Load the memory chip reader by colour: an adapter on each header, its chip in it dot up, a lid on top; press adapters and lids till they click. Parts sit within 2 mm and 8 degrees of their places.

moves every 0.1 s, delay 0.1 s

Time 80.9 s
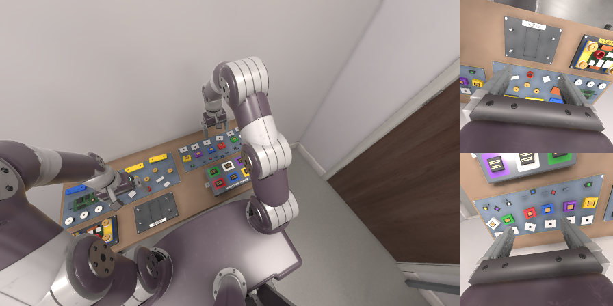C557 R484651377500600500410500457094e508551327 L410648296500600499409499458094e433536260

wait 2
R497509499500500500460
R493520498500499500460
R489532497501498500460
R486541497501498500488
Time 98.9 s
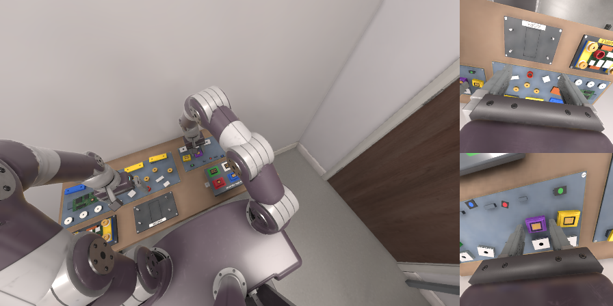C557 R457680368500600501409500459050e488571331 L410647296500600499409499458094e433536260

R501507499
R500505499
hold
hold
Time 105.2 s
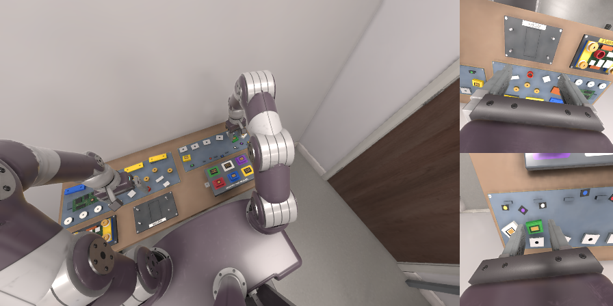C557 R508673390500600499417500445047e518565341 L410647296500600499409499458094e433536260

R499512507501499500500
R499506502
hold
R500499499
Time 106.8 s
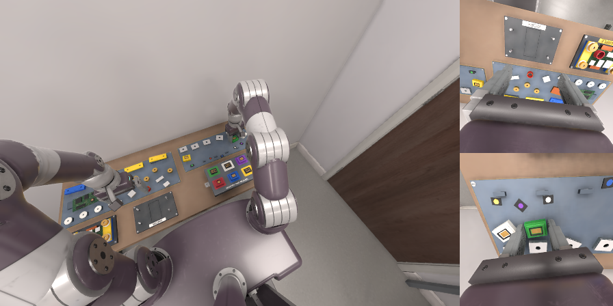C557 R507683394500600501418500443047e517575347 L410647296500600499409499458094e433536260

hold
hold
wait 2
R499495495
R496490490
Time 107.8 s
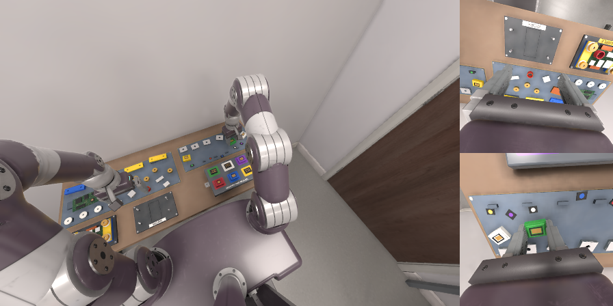C557 R502679384500600502416501445039e515568342 L410647296500600499409499458094e433536260

R480490457499504501500
R479491456499503501500
R479492456499503500500
R480493456499504500500
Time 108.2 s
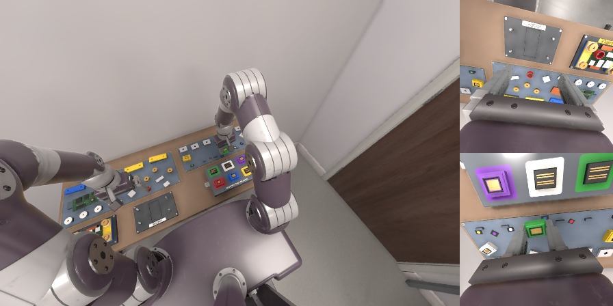C557 R493675365500600501413501450039e510559332 L410647296500600499409499458094e433536260

R480494456499504501500
R480495457499504501500e485489479
R483498463499503500500e487492483
R485500469499502500500e489496486
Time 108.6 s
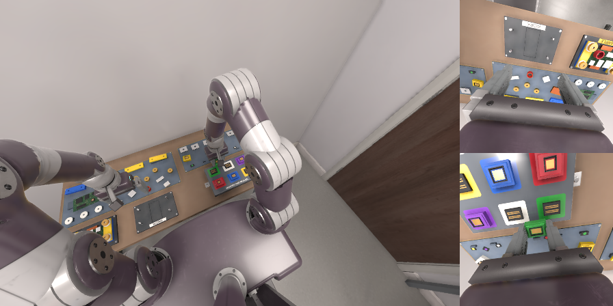C557 R485673347500600501410501455039e504554321 L410648296500600499409499458094e433536261

R490502479e492499491
R495503487e495501496
R499503493e497501499
R500501498e499500500
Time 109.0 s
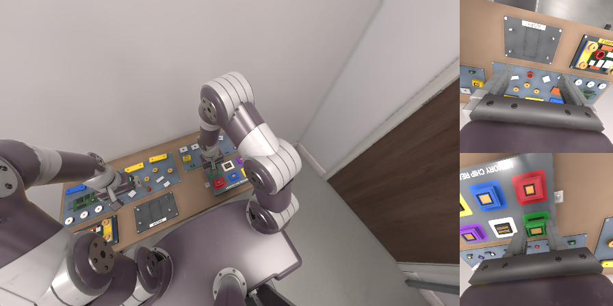C557 R481674339500600501410500457039e500553317 L410648296500600499409499458094e432536261

Re500500500
hold
hold
R500503500
R500506500
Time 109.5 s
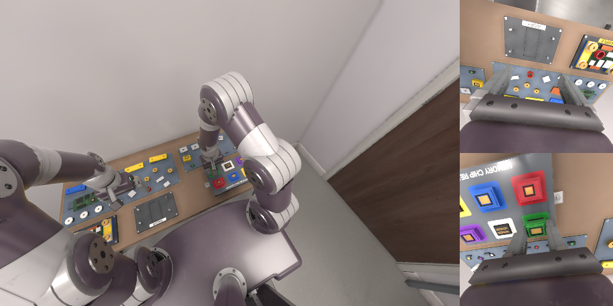C557 R481675339500600500410500457039e500554317 L410648296500600499409499458094e432536261

R500507500
R500507499
R500508499500501501500
R501510499
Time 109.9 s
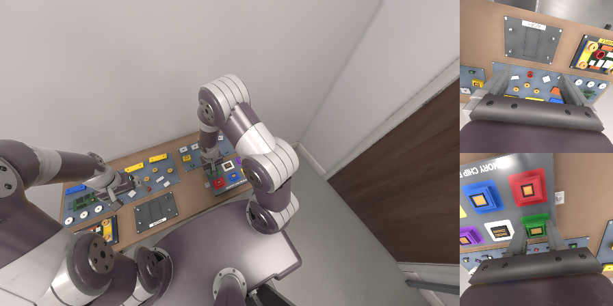C557 R480678339500600500410500457039e498556319 L410648296500600499409499458094e432536261

R500511500
R500510500
R500511500
hold
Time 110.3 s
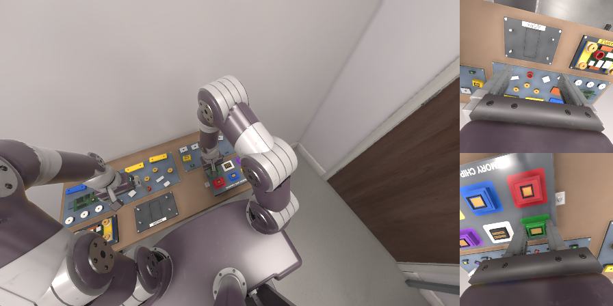C557 R480679340500600500410500457039e497557321 L410648297500600500409499458094e432536262

hold
R500504499
R500498499
R500497499
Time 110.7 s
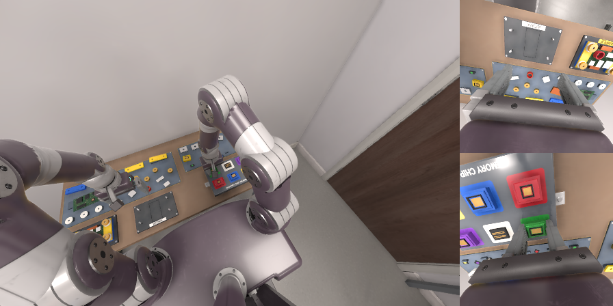C557 R480679339500600500410500457039e498557319 L410648297500600499409499458094e432536261

hold
hold
hold
R500497499500500500511
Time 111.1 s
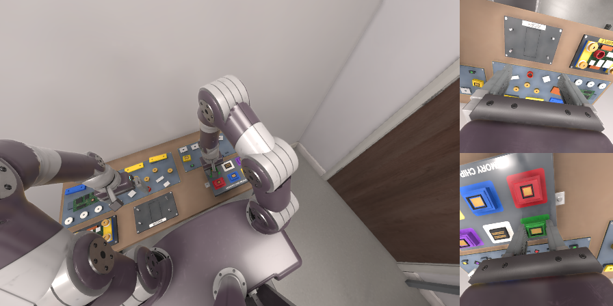C557 R480679339499600500410500457039e498556319 L410648296500600499409499458094e432536260

hold
hold
hold
hold
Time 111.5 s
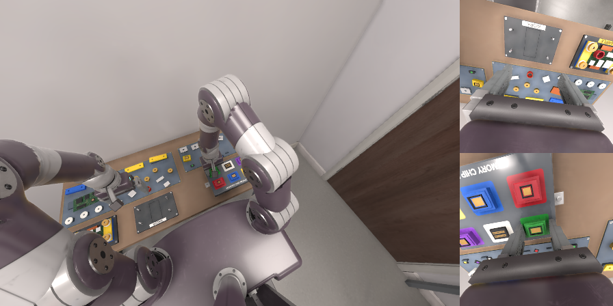C557 R480678339499600500410500457050e498556319 L410648296500600499409499458094e432536261

hold
R500493500
R497485501
R490481504
R482481510500502500500
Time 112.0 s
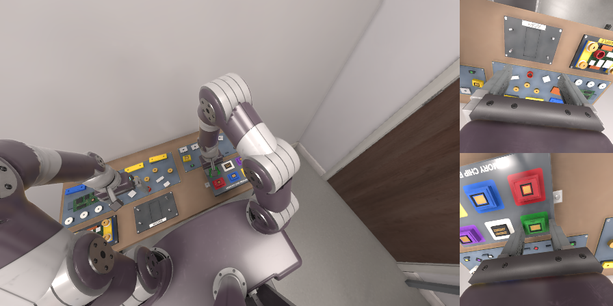C557 R480675339499600500410499457050e499554317 L410648296500600499409499458094e432536261

R472486517500503500500
R465493521500504500500
R461500522500505500500
R461505522500504500500
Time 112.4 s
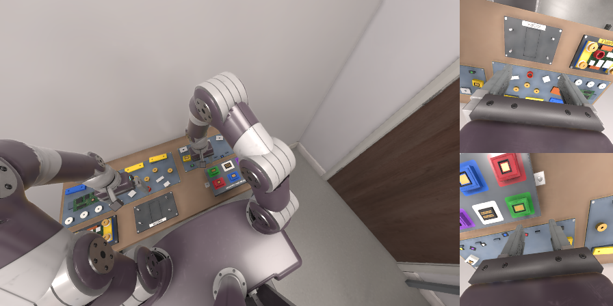C557 R468669346500600500408500461050e496555318 L410648297500600499409499458094e432536261

R461509523501504501500
R463512522501504501500
R469513518500504501500
R476513513500503501500
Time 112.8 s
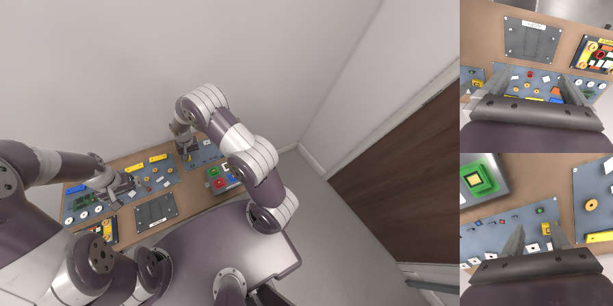C557 R451673356500600500406500467050e486565323 L410648296500600499409499458094e433536261

R484511509
R492509505
R498505501
hold
